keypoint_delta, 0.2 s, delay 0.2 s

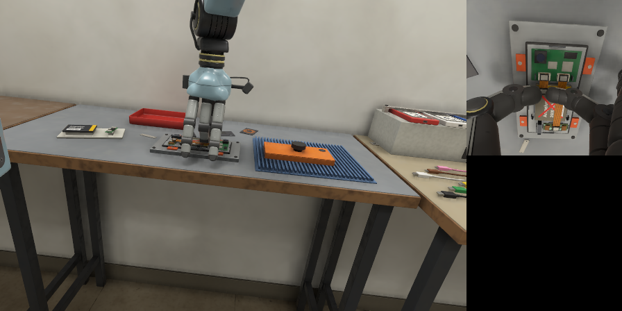R -46 229 668, 0 100 -1, -6 -1 -100, 4, tips 0 -15 159, 30 109 169, 0 12 161, -30 109 169. Camera 254, 4 37 93, 100 -10 0

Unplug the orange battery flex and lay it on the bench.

R500495500500501496500501505t500510494i500497502m500484490r500489507
